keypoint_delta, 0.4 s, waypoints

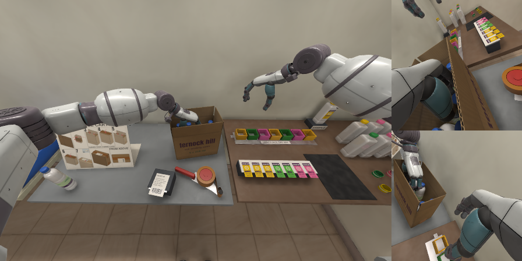R 302 370 558, 1 100 1, -63 0 77, 85, tips 21 5 153, 34 110 155, 9 111 155. L -33 559 536, 0 100 0, -96 0 -28, 35, tips 21 -29 153, 34 -84 155, 9 -85 154. Base. Head 0 46. Camera 1532, 0 72 70, 100 0 0

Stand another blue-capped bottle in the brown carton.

R500499500503501496497500503t499500500i500500500m500500500 L499499501496501499504501501t500500500i500496500m500498500 B500500500 E501500
